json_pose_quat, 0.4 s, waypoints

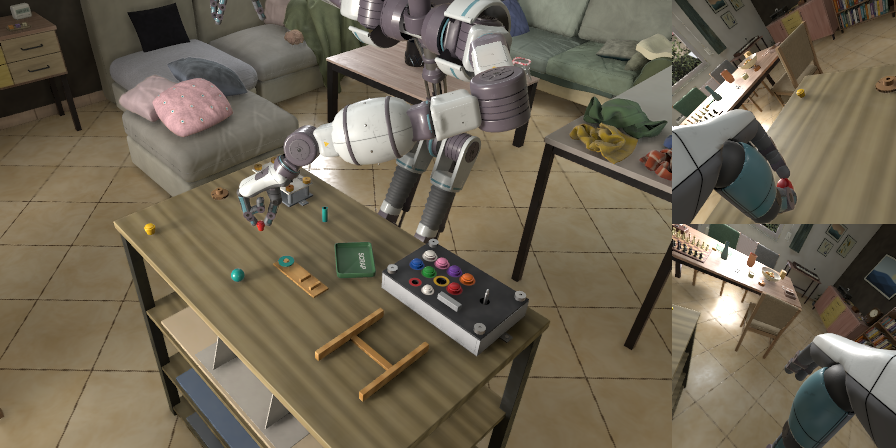R 419 -459 1313, -1 1 -100, 90 -44 -1, 119, tips 21 -14 152, 30 130 154, 6 130 155. L 782 154 1012, 1 0 -100, -81 58 -1, 4, tips 21 -40 153, 24 -75 155, 9 -55 79. Base. Camera 1390 1165 1862, -52 -61 -60, -76 65 0
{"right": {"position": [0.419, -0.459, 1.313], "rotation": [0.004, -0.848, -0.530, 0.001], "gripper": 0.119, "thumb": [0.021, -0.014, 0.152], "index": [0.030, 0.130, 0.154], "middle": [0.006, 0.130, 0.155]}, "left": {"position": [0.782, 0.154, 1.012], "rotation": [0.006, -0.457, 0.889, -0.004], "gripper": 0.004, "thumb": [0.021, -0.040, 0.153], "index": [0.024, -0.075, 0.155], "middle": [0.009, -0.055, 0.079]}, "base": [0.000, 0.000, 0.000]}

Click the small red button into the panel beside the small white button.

{"right": {"rotation": [0.003, -0.848, -0.530, 0.002]}, "left": {"position": [0.716, 0.289, 1.022], "rotation": [0.003, -0.470, 0.882, -0.005], "gripper": 0.000, "thumb": [0.024, -0.051, 0.150], "index": [0.026, -0.065, 0.152], "middle": [0.009, -0.056, 0.078]}}
